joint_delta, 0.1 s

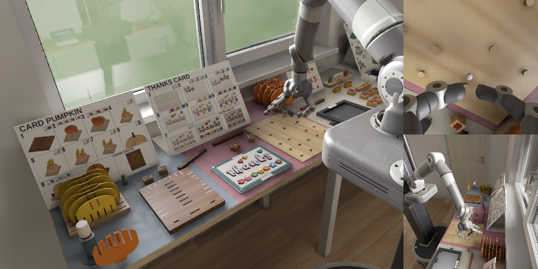R joints 11 53 -14 95 13 40 -85, 610 -201 45, 3 3 -100, 81 58 4, 12, tips 0 -19 158, 30 122 159, 0 17 160, -30 120 161. Torso joints 781. Base. Camera -277 681 701, 78 -37 -51, -48 -87 -10

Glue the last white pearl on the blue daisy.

R492513493499523490489501t500500500i500504496m500500500r500505496 B500500500
